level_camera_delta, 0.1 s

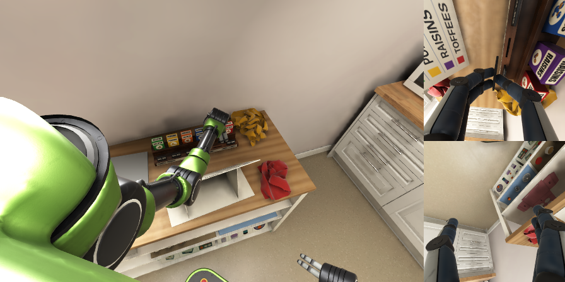R 379 855 80, 2 93 36, -84 -18 52, 126, tips 0 -75 146, 12 74 147, -12 74 147. L 55 841 669, 22 97 2, -25 4 97, 0, tips 0 9 145, 12 -7 146, -12 -7 146. Base. Head 32 52. Camera 975, 0 79 61, 100 0 0

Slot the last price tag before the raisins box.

R497498497500500500500 L496498498500500500500t500489496i500510496m500509496 B500500500 E500500
